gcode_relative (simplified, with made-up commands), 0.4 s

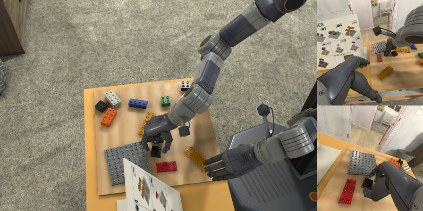R 588 -28 34, 13 23 -97, 87 -49 0, 24, tips 15 19 124, 15 74 125, 6 43 74, -10 40 66, -22 39 60. L 430 121 119, 0 -43 -91, -100 -1 0, 96, tips 15 12 123, 21 -106 124, 4 -106 125, -13 -107 122, -28 -104 102. Base. Camera 799 536 1103, -21 -55 -81, -93 37 0

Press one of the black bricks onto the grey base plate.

T1 G91 G1 X0.1 Y-0.1 Z-4.4 A0.0 B0.0 C0.0 S22.2
T1 M100 (thumb) 0.0 1.4 0.0
T1 M100 (index) 0.1 -2.0 0.0
